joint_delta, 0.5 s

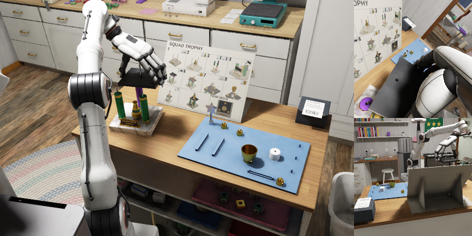R joints -18 27 58 -90 137 52, 645 42 1023, 0 -4 -100, -6 -100 4, 136, tips 20 -23 171, 30 150 176, 6 148 178, -17 148 173, -40 141 149. Torso joints 308. Base. Camera -438 -347 1650, 78 19 -59, 20 -98 -5

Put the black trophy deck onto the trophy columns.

R458577426497522509500t498516503i499481505m500491501r501493501l500501500 B500500500
